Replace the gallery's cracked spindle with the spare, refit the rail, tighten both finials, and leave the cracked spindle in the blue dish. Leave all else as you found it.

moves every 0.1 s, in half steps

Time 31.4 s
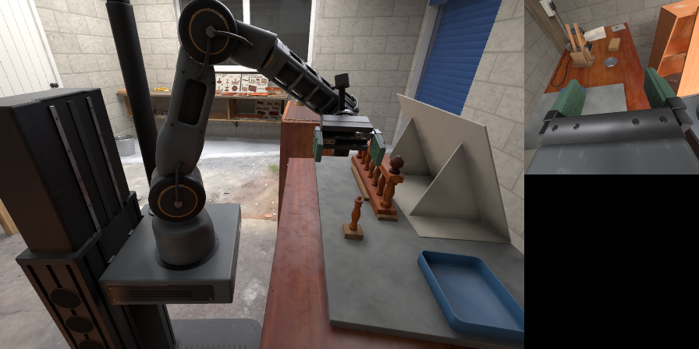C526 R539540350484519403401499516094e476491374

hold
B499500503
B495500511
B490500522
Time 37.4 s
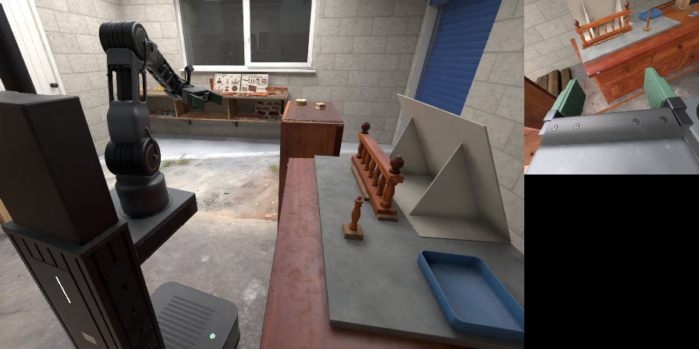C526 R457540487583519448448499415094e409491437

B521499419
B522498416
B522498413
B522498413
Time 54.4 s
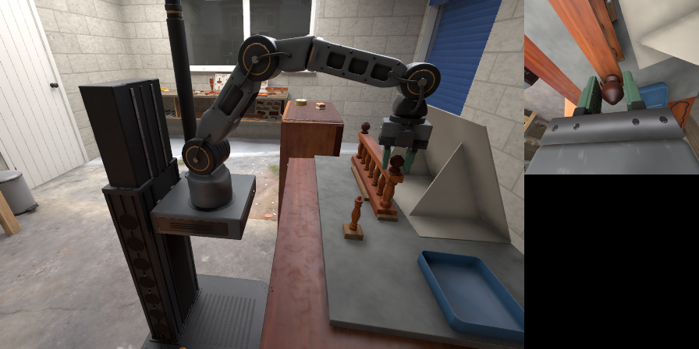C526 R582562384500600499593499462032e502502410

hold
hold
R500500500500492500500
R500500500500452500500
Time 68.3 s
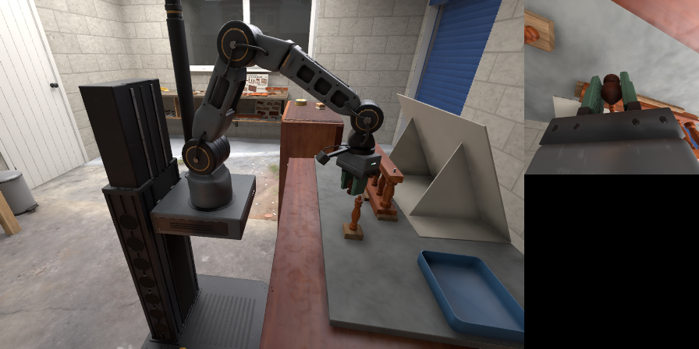C526 R561584392499600500460499592028e490495414

R500556500500508500500
R500536500500504500500
R500518500
R500508500
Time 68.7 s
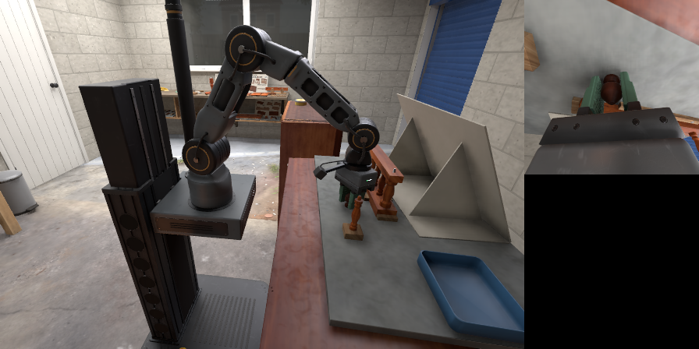C526 R561593392500600501465499594028e494497412

hold
hold
R500500500
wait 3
R500500500500500500518
hold
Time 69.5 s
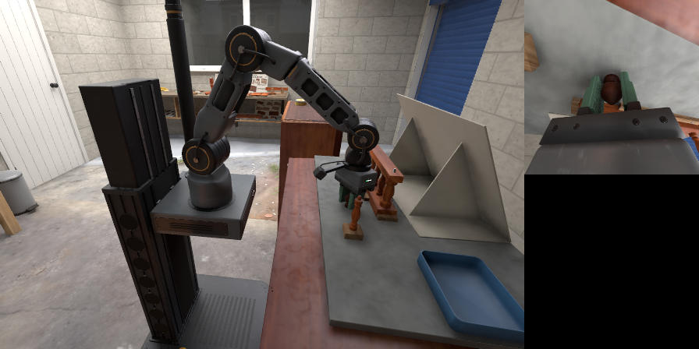C526 R561593392500600501465499594028e494497412

hold
hold
hold
hold
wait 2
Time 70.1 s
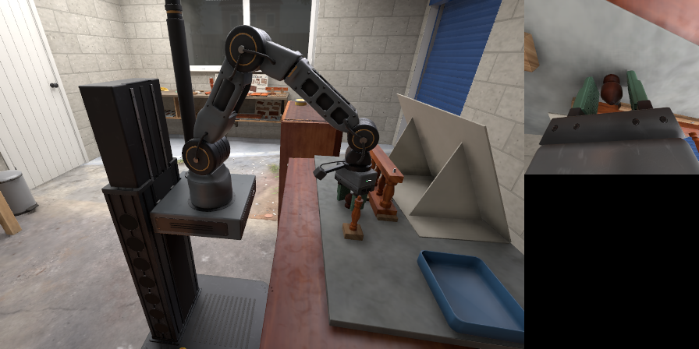C526 R561593392500600501465499594046e494497412

R500476500
R501448501
R500424508500506500500
R503410521500514500500
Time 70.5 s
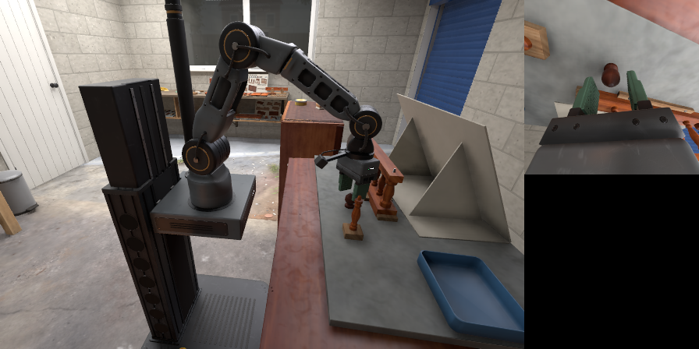C526 R561583392500600500466499594046e490494414

R507410544500530500500
R511418563500544500500
R513426576500554500500
R515430583501558501500
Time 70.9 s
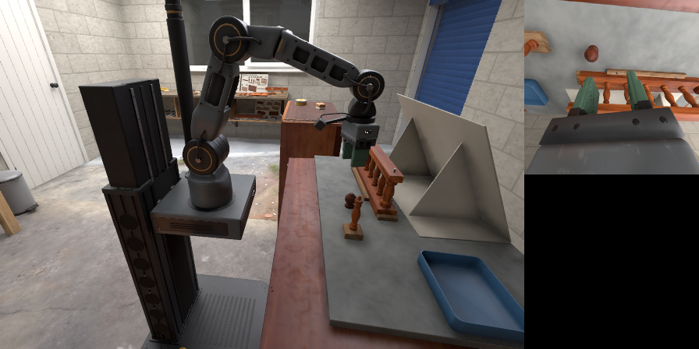C526 R563564405500600500497500600046e483492419

R519436587503560500500
R523446588503562500503
R529458590503564500500
R536470591501564501506
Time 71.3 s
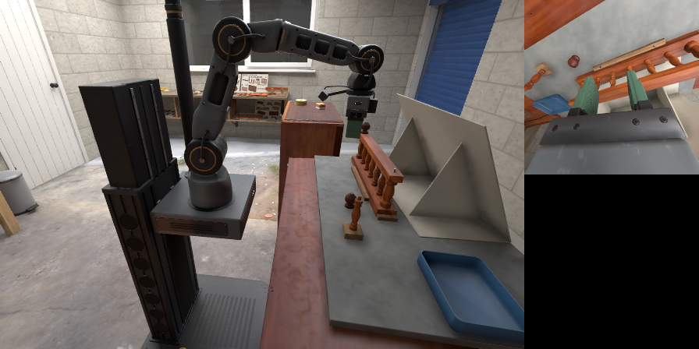C526 R568552424500600500543500590046e484492424

R545484594501566501500
R551496596501568499503
R554502596501568499500
R554504596503568500503
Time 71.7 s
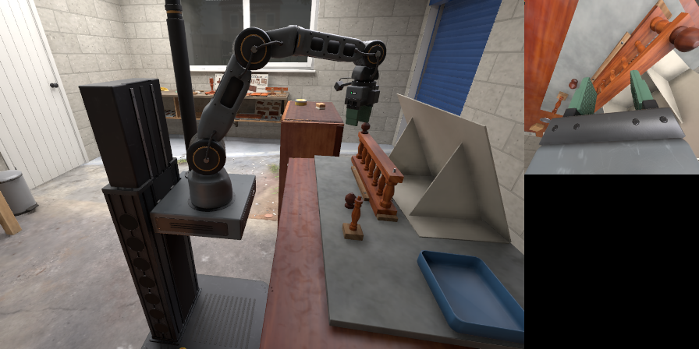C526 R579549445500600500582500557055e496497430

R556504596503568500500
R553504593501566499500
R544506577501556499500
R533506556501542499500
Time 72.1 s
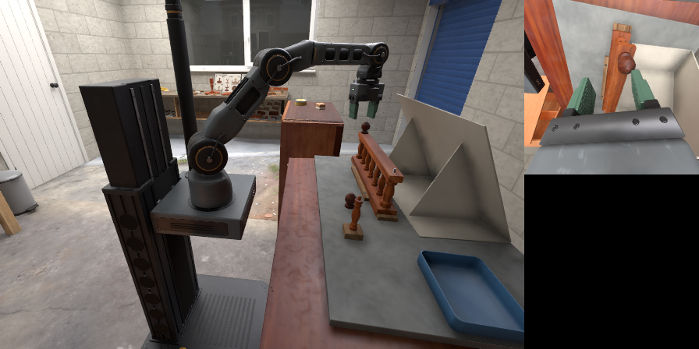C526 R590550465500600500599500512058e510509440

R522502533501524499500
R511502518500512500500
hold
R501500501
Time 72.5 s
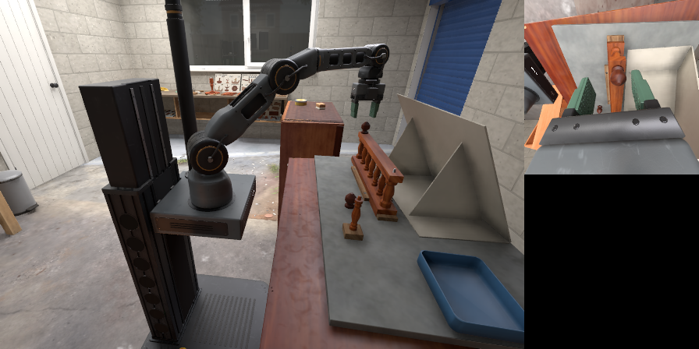C526 R593550470500600499600500500058e514514443

R501498499501500499500
hold
hold
hold
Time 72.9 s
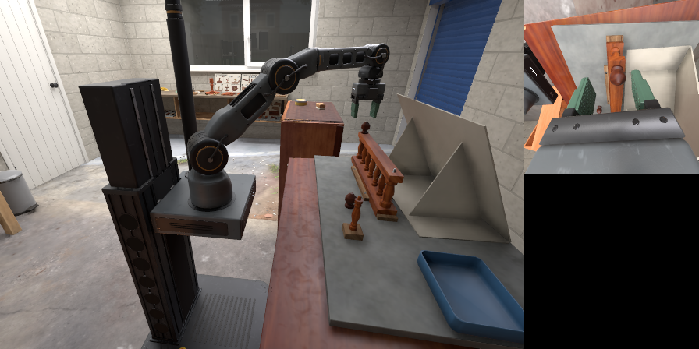C526 R593550470500600500600500500058e514513442

R504514493500516500496
R508528485501534501487
R510536482501542501500
R510540482500544500483
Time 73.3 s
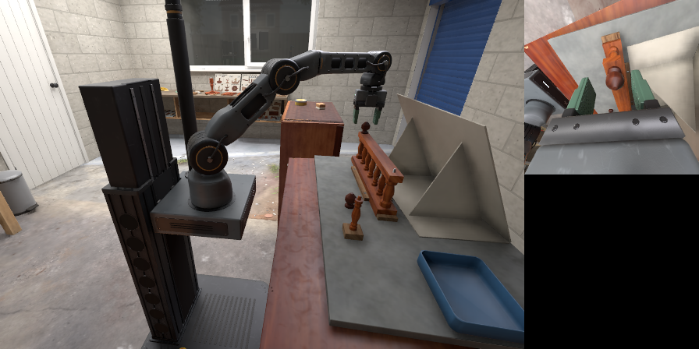C526 R595557467500600500597500475054e514514441

R507538490500532500500
R503530497500518500491
R500520500500508500500
R500510500
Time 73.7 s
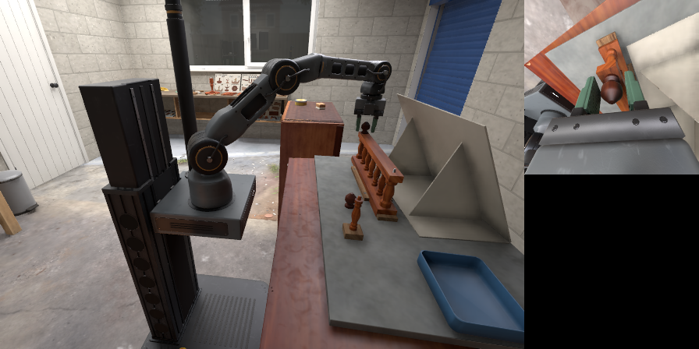C526 R595563466500600500593500462040e515514441

R500504500
R500502500500500500460
hold
hold
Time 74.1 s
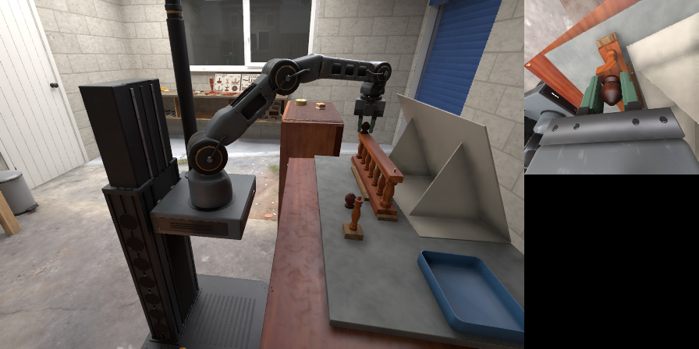C526 R595563466500600500593500462028e515514441

hold
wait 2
R500498500500452500500
R500498500500404500500
R500498500499388499500
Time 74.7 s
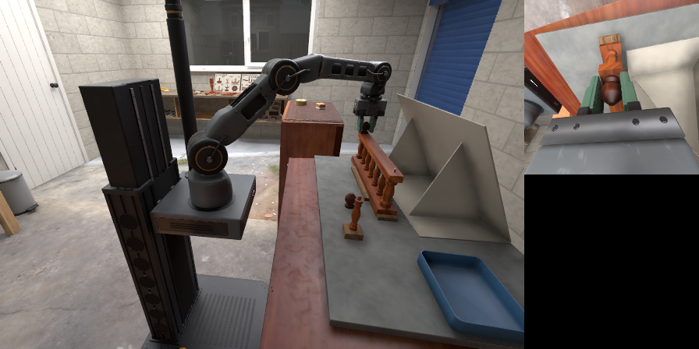C526 R595563466500600501600500498028e515514441

R500498500499388499500
R501498499499386499500
R501498499499386499500
R501498499499388499500
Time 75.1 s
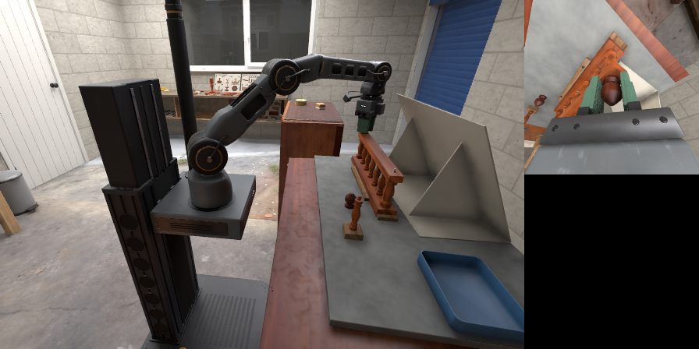C526 R595563466500600500566500575028e515514441

R500498500499388499500
R500498500499386499500
R500498500499386499500
R500498500497386500500
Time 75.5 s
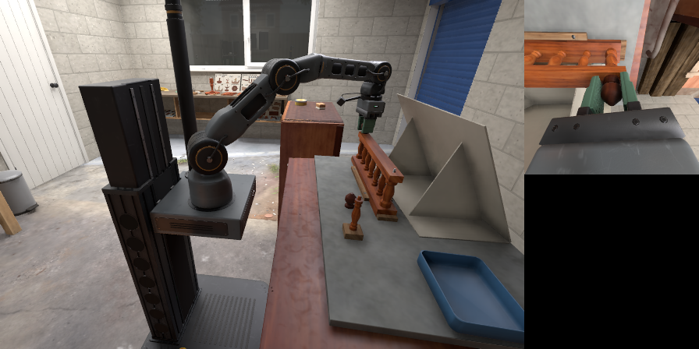C526 R595563466500600501485499599028e515514441

R500498500496386499500
R500498500497386497500
R501498501499386499500
R503498500499386499500
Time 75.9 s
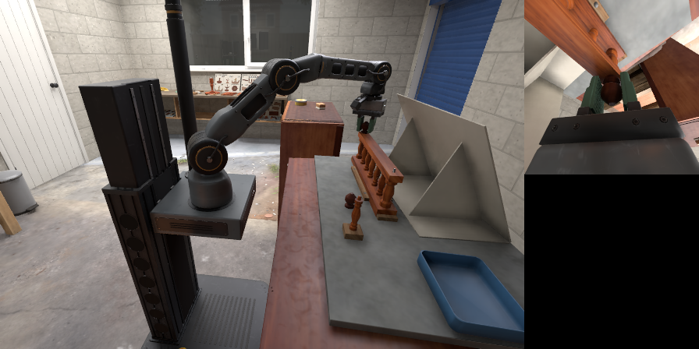C526 R595563466499600500415499552028e515514441

R501498501499388499500
R500498500498388496500
R500498500500394497510
R501498501500434497508
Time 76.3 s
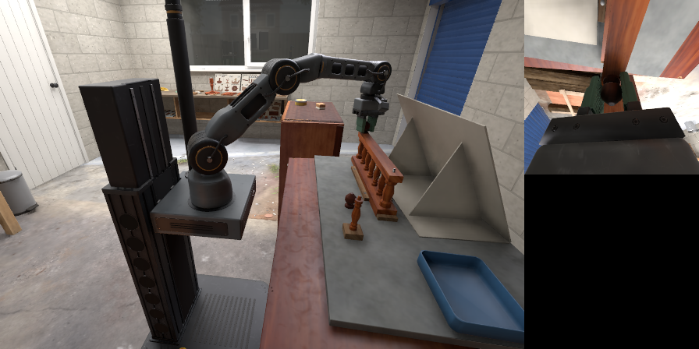C526 R595563466499600500404500471028e515514441

hold
hold
hold
R500500500500500500500
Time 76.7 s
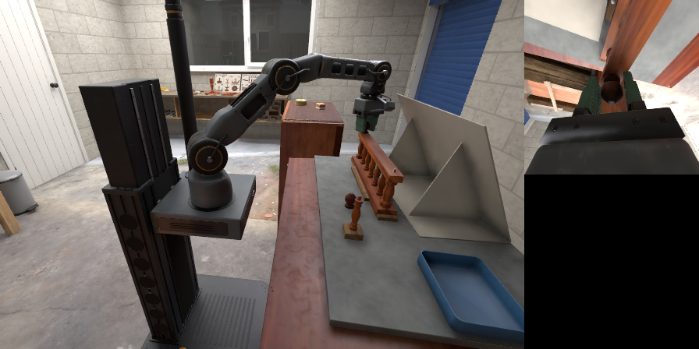C526 R595562466500600500408500462036e515514441

R499500499500508500500
R500500500500548500500
R500500500500592500500
R500502500501610501500
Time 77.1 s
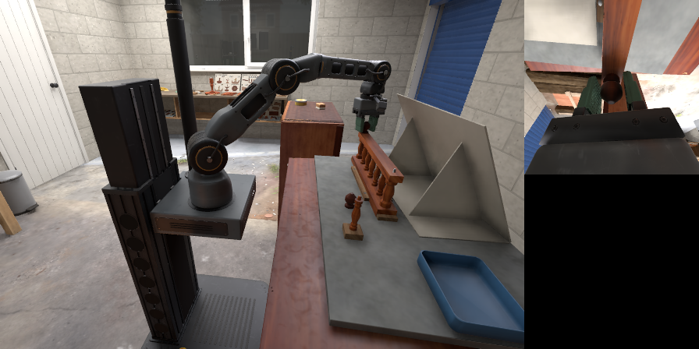C526 R595562466500600500400500497036e515514441

R500500500503612500500
R500500500500614500500
R500500500500614500500
R500500500501614501500
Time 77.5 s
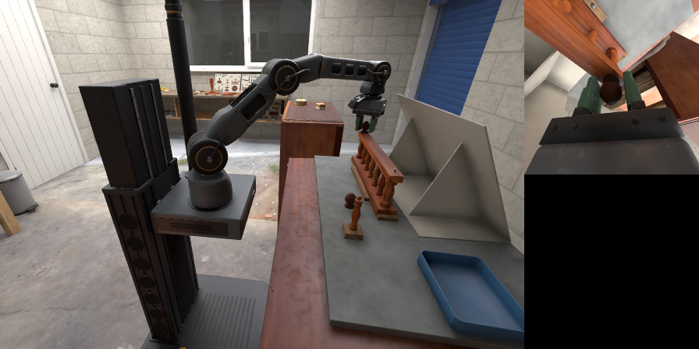C526 R595563467500600499433501574036e515514441

R499498499503614500500
R501500499501612499500
R500500500500612500500
R500500500501614501500
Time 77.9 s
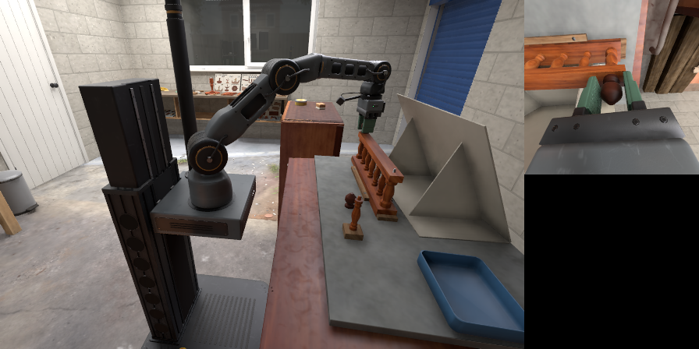C526 R595562466500600499514501599036e515514441

R500500500501614501500
R500500500501614501500
R500500500501612499500
R500500500501612499500
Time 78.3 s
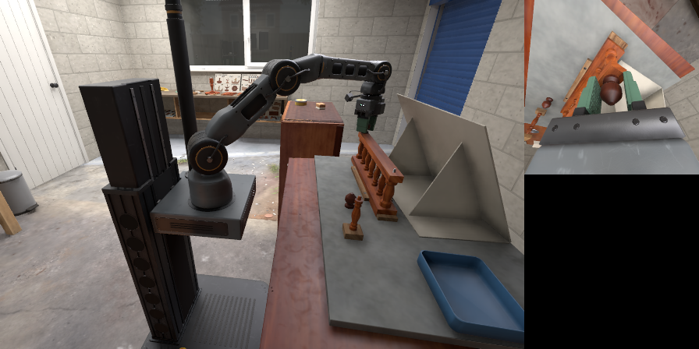C526 R595563466500600500585500553036e515514441

R500498500501614501500
R500500500501614501500
R500500500500606500464
R499500499500566500500
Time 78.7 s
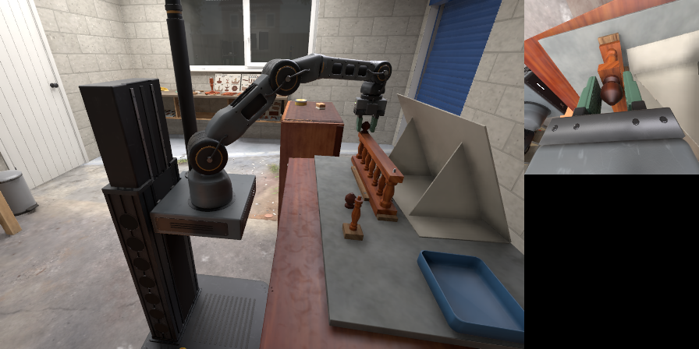C526 R595562466500600500596500471036e515514441

R500500500
hold
hold
hold
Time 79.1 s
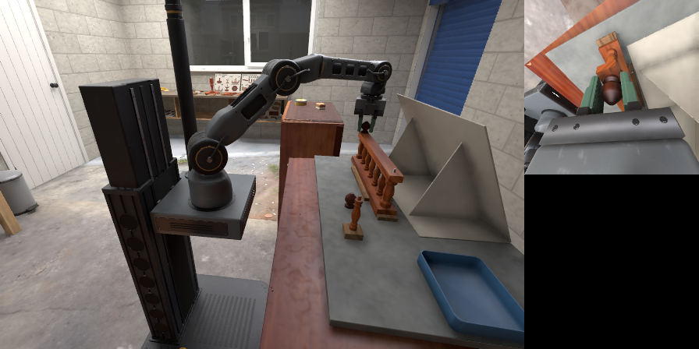C526 R595562466499600500593501462029e515514441

R500500500501492499500
R500500500501452499500
R500498500499408499500
R500498500499390499500
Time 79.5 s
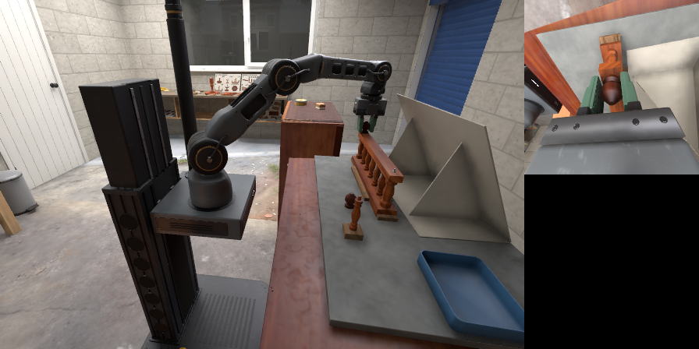C526 R595562466499600500600501498029e515514441

R500498500499388499500
R500498500499388499500
R500498500499386499500
R500498500499386499500
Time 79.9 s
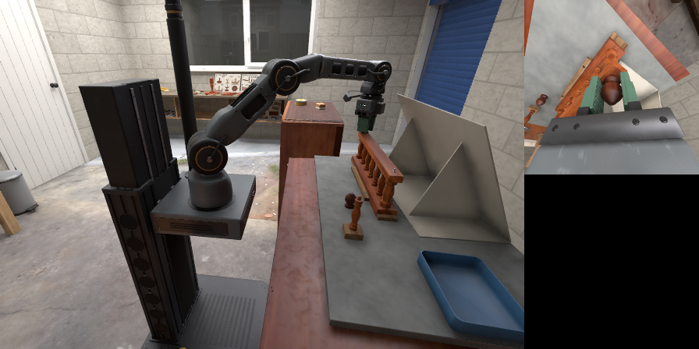C526 R595562466499600500566501575029e515514441

R500498500499386499500
R500498500499386499500
R500498500500386500500
R500498500500386500500
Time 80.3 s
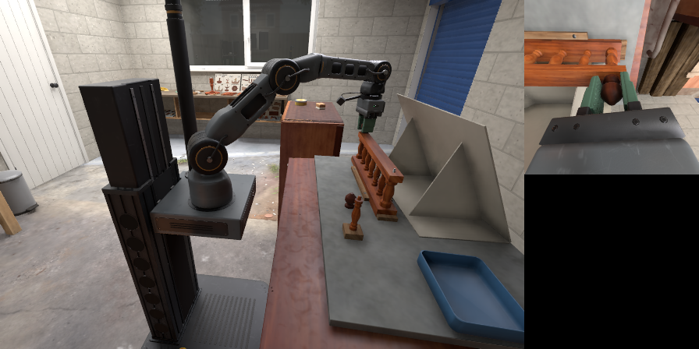C526 R595562466500600500485500599029e515514441

R500498500499386499500
R500498500499388499500
R501498501499388499500
R501498501499386499500
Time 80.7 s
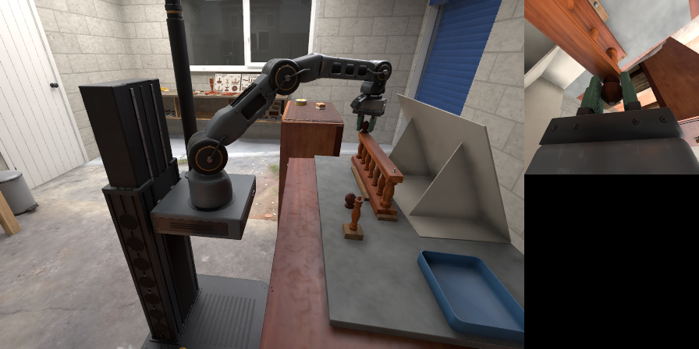C526 R595562466499600500415499552029e515514441

R501498501499386499500
R501498501497386497500
R501498501498394496510
R501498501500436497507
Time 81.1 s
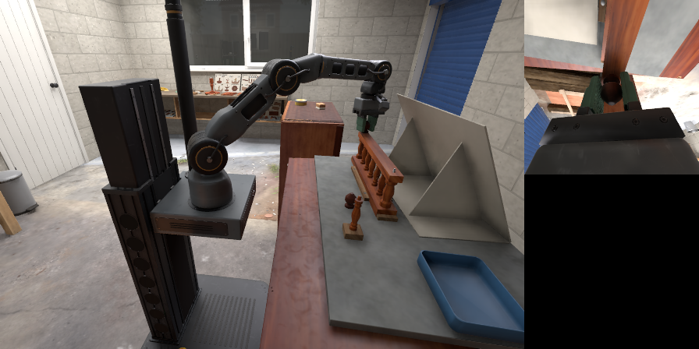C526 R595562466499600500404499470029e515514441

R501498501500478497500
hold
R500500500
hold
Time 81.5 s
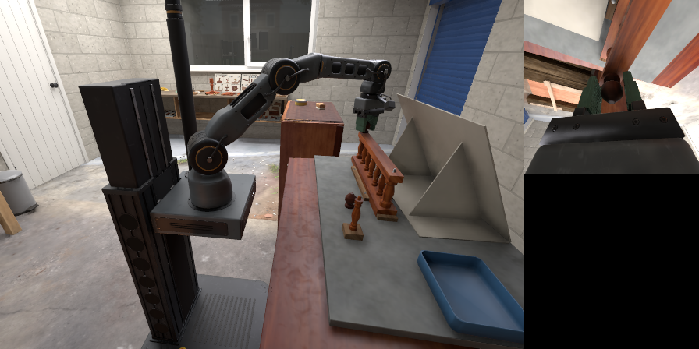C526 R595562466501600500408501461036e515514441

hold
hold
R500500500501548501500
R500500500501598501500
R499500499500612500500
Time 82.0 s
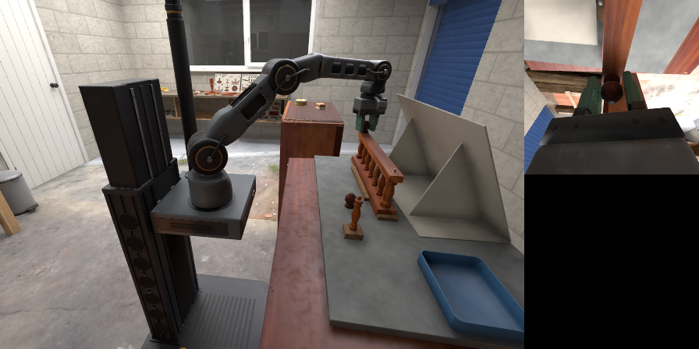C526 R595562466500600500400500497036e515514441

R499500499500612500500
R500500500501612501500
R500500500501614501500
R500500500501614499500
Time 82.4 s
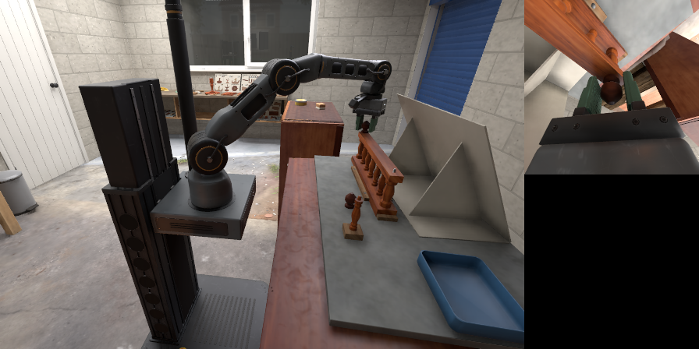C526 R595562466500600500433500575036e515514441

R500500500501612499500
R500500500501614501500
R500500500501614501500
R500500500501612501500
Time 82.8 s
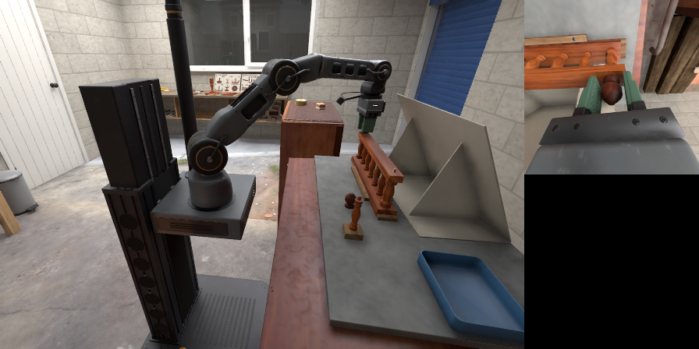C526 R595562466500600500514500599036e515514441

R500498500503614500500
R500500500501614499500
R500500500500614500500
R500500500501614501500
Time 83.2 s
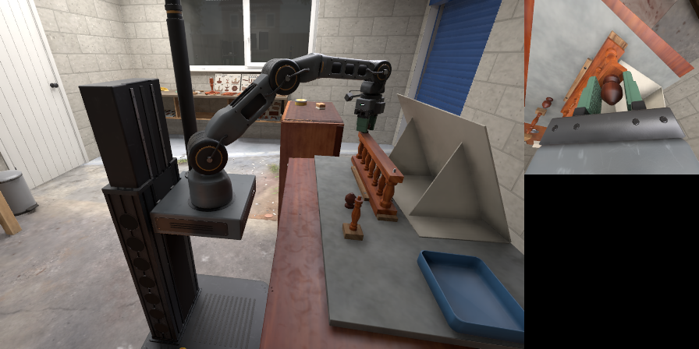C526 R595562466500600500585500553036e515514441

R500500500501612501500
R500500500500612500500
R500500500501606499464
R500500500501566499500
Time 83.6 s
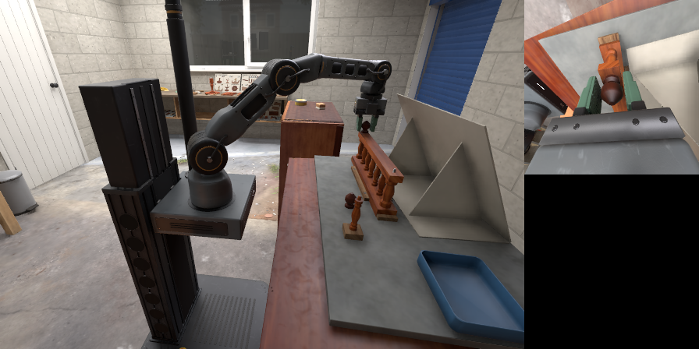C526 R595562467500600500596500471036e515514441

hold
hold
hold
hold
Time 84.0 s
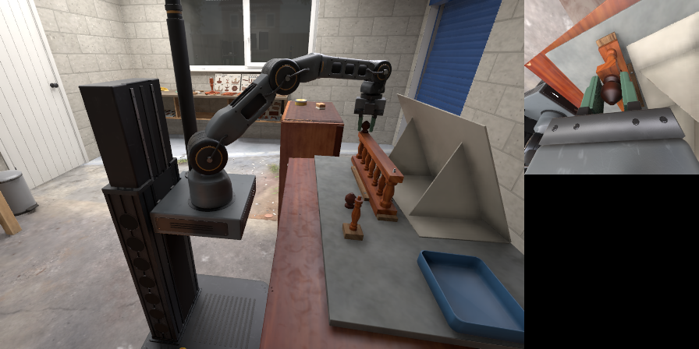C526 R595562466500600500593500462028e515514441

R500500500500492500500
R500500500500452500500
R500500500499410501500
R500500500497390500500
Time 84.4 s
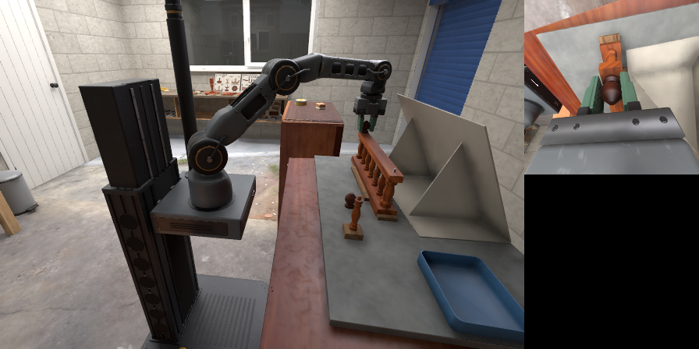C526 R595562466500600500600500497028e515514441

R500500500499386499500
R500500500500386500500
R500500500499386499500
R500500500499388499500
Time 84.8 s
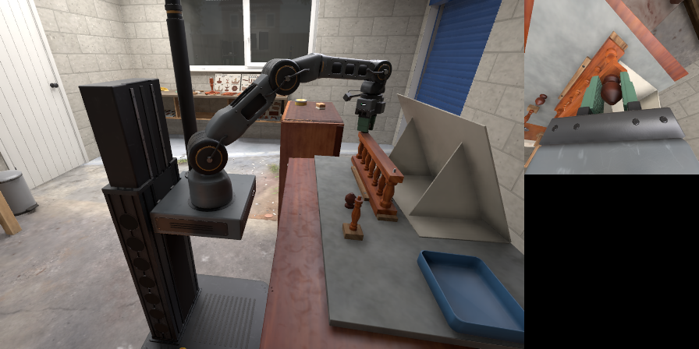C526 R595562466500600500566500575028e515514441

R500500500497388500500
R500498500497386500500
R500498500499386499500
R500498500499386499500
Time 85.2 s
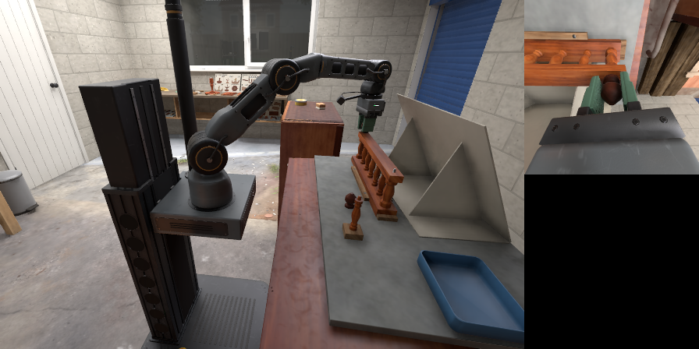C526 R595562466500600501485499599028e515514441

R500498500497386500500
R501498501497386497500
R501498501497386497500
R501498501497388497500
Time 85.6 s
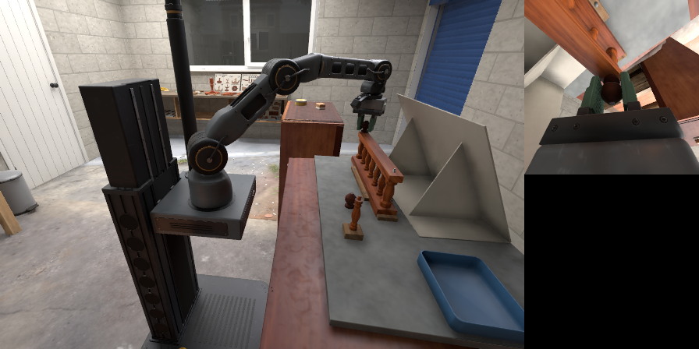C526 R595562466500600500415499552028e515514441

R501498501499388499500
R501498501499386499500
R501498501500394497510
R501498501500434497508
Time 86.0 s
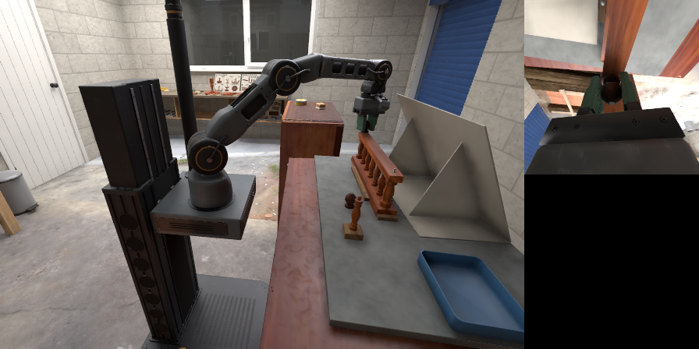C526 R595562466499600500404499471028e515514441

hold
hold
R499500499500508500500
R499502499500548500500
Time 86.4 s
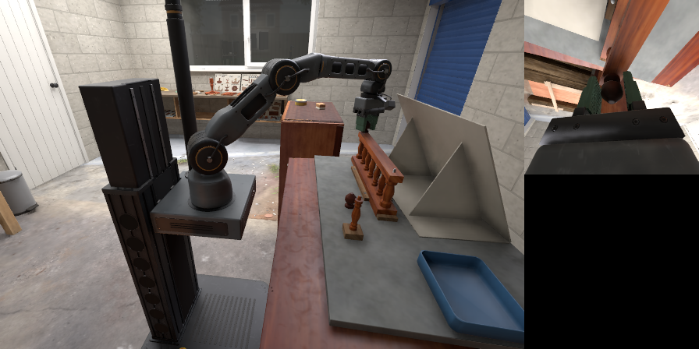C526 R595561466500600500407500463036e515514441

R500500500500592500500
R500500500500610500500
R500500500501614499500
R500500500503614500500
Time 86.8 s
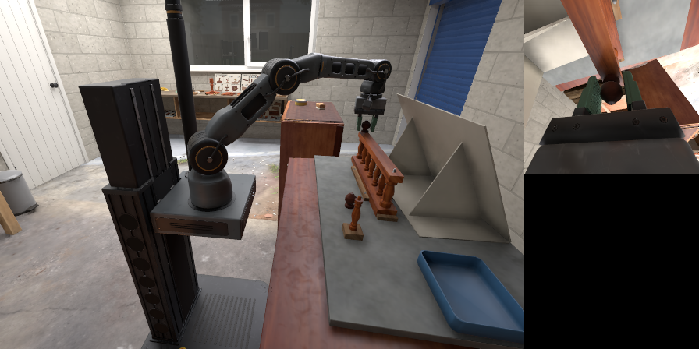C526 R595562466500600499408501539036e515514441

R500500500501614501500
R500500500501614501500
R500500500500612500500
R499500499500612500500
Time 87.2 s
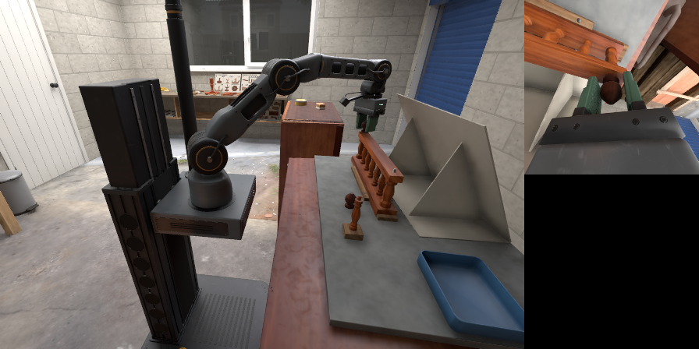C526 R595561466500600499471500596036e515514441

R500500500503614500500
R500500500503614500500
R500500500501614501500
R500500500501614501500
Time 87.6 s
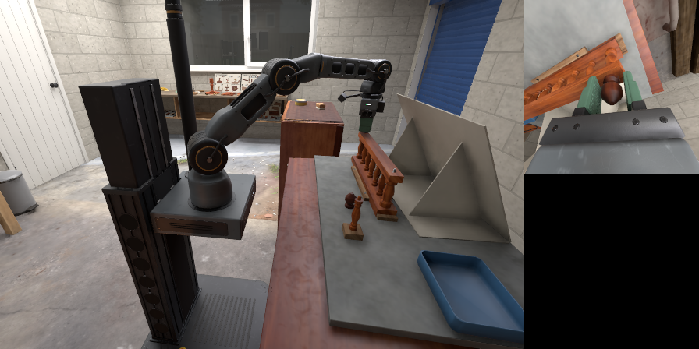C526 R595562466500600500555500584036e515514441

R500500500500612500500
R500498500500612500500
R500500500501614499500
R500500500503614500500
